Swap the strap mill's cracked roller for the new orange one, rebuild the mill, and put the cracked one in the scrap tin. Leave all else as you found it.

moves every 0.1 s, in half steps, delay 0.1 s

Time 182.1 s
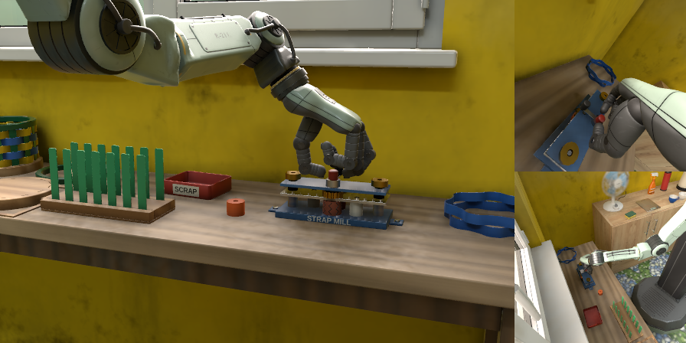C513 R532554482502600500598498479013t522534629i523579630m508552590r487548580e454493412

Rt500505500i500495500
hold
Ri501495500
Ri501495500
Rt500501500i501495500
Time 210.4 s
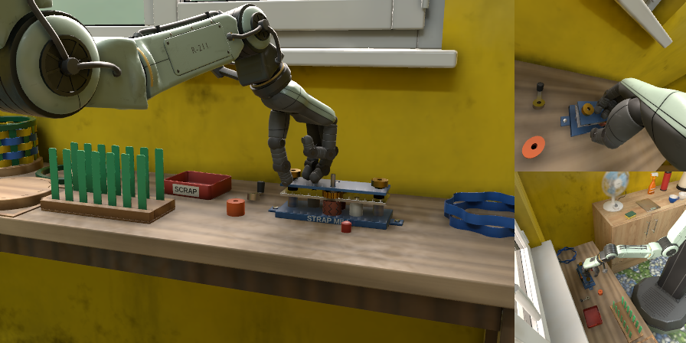C513 R515552487501600500587499550034t518531648i530588651m508581650r487548580e444503396

R454502587499506502500
R481504583498504504500t501499500i500490499
R516502551499504502500i500497500m500492498
R550496508502506501500i499500500
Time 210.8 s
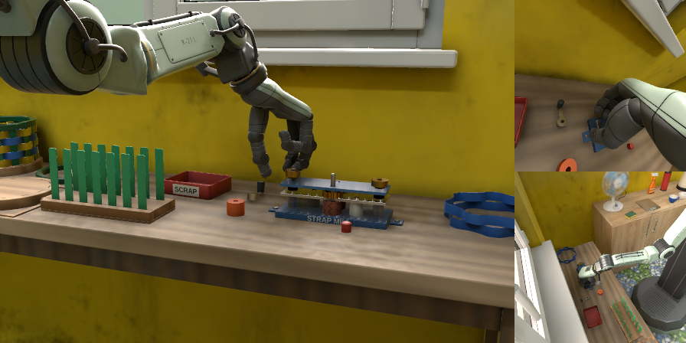C513 R511553503500600499589500546032t519530648i531581650m508582650r487548580e447497409

R563498461502508501500i500501500m500500499
R555498425502508501500i500501500m500501500
R527500415501506498500
R503502413499508497500t490506500
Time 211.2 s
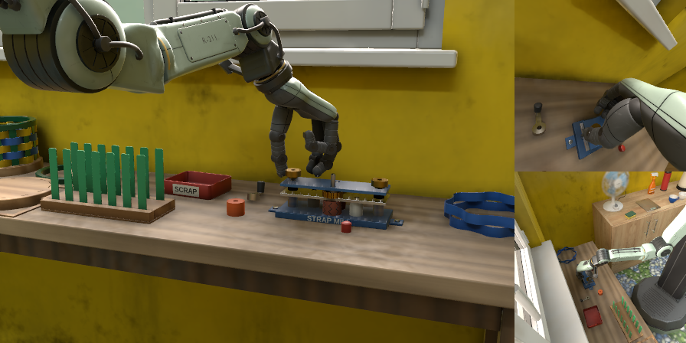C513 R521552491499600500591500541039t525523649i531582650m508582649r487548580e448500402

R477500449500508500500t492509499
R450502496498506499500t497503500
R440502545498506499500t499500500
R449500579498506499500
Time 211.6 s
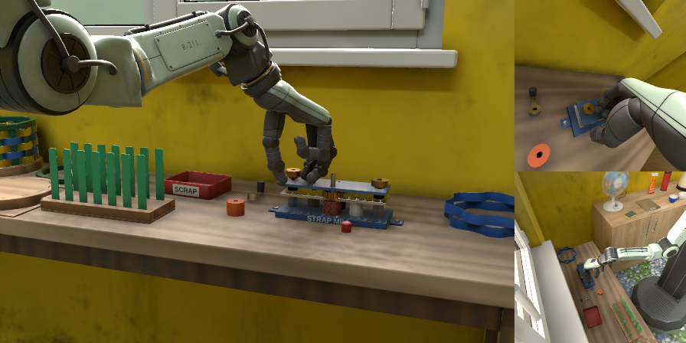C513 R514552487501600500594499535035t519531649i530589651m508582650r487548580e443502399

R475500577499504502500
R507500547i499490499m501494499
R524500506i500498500m500491499
R524498476502498501500m500496499
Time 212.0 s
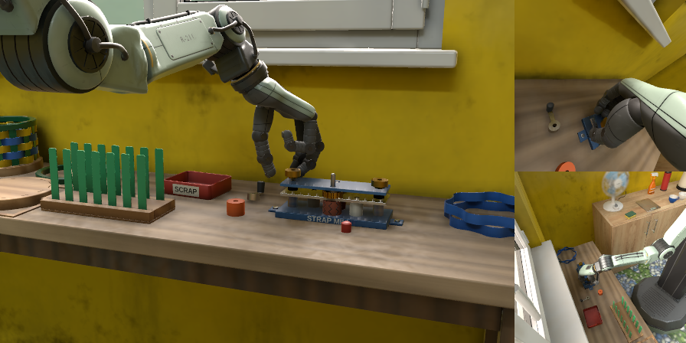C513 R513552498500600499594500533031t519531649i531580650m508582650r487548580e446498408

R516498470i500501500m500499500
R508500481m500501500
hold
hold
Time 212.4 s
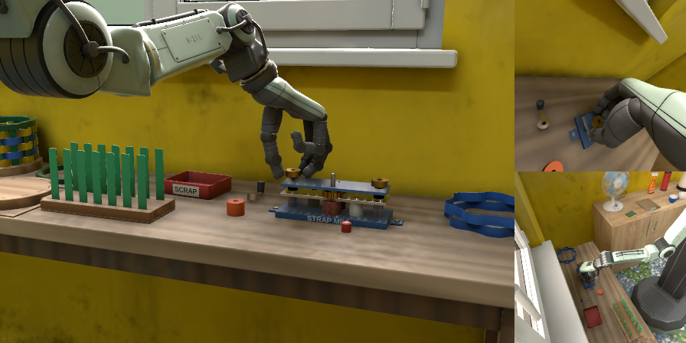C513 R515552494500600500594500534032t519531649i531581650m508581650r487548580e446499404

hold
hold
hold
Rt500501500i500499500
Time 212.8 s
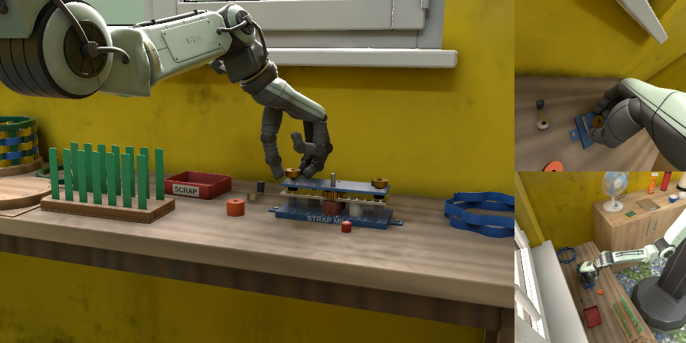C513 R516552494500600500594500534032t519531649i531581650m508581650r487548580e446499404

Rt500504500i500496500m500496500
Rt500506500i500495500m500495500
Rt500505500i500495500m500495500
Rt500505500i500495500m500495500
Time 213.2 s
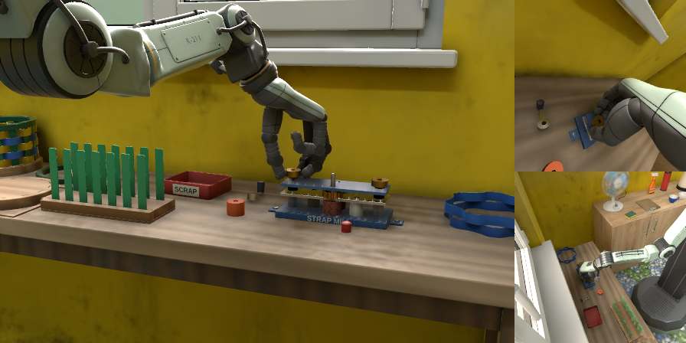C513 R516552494500600500594500534022t520535649i531576650m508577650r487548580e446499404

Rt500500499i500495500m500499500
Rt500499500i500494500
Rt500505499i500499499m500497499
Rt501511498i499498499m500495499r500500497
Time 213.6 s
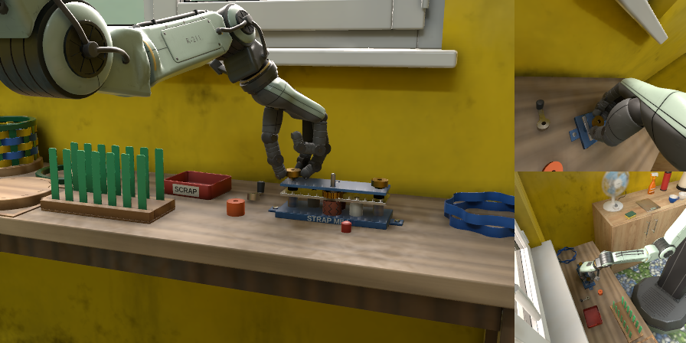C513 R516552494500600500594500534021t519535649i531573650m508576650r487548580e446499404

Rr500500496
Ri499497499m500495498
R500498500t501510497i499495498r500500497
R500496500r500500497
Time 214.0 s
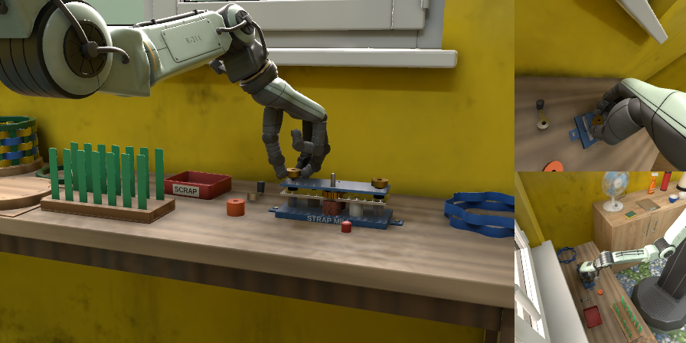C513 R516552494500600500594500534019t520537649i530574650m508576650r487549575e446499404

R500494500500484500500r500500497
R500496500500460500500r500501497
R500498500500446500500m499494498r500501497
R500498500500442500500t501512497i499495499r500501497
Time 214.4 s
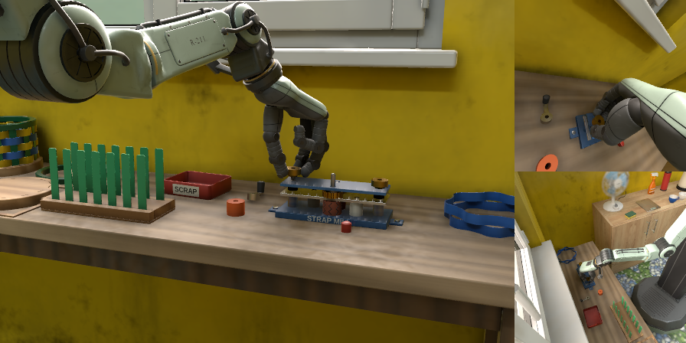C513 R515551494500600500583500556019t520537648i530573650m508576650r487549571e447500401

R500500500500442500500t501513496m500493497r500501497
R500500500502442501500i499494498m500493497
R502498501502442501500t500513497r500501498
R502498501502452501500
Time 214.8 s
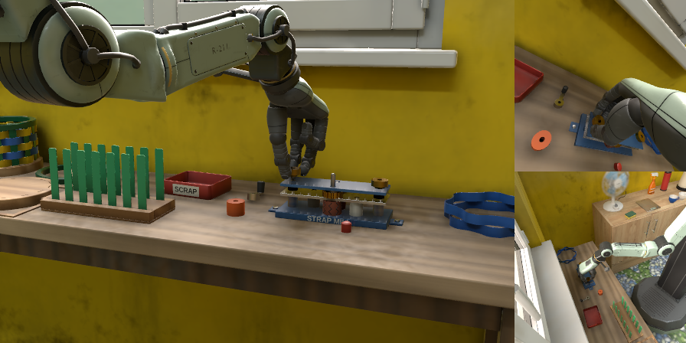C513 R516551494500600499550500587018t520537648i530573650m508575650r487551568e451500399

R500498500502474501500
hold
hold
R500482500
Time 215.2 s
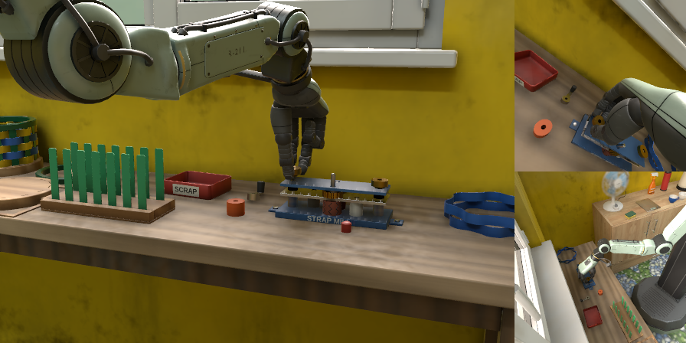C513 R515551494500600500539500592018t519537649i530573650m508575650r487551567e452500399

R503468495
R507476465
R512496434
R515516415500498500500
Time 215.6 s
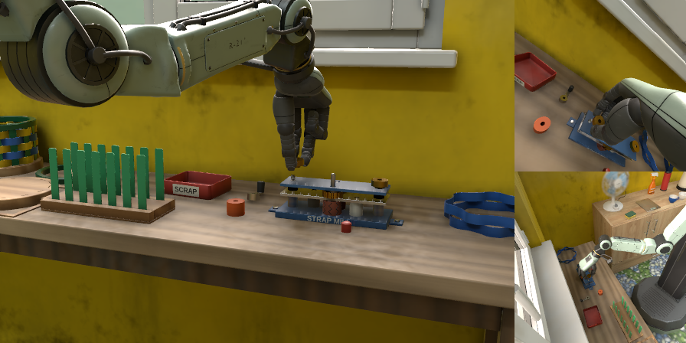C513 R517547486500600500540500592018t519537649i530573650m508575650r487551567e451501395

R516530409499496502500
R516538409497496501500
R517542412498496499500
R516546418
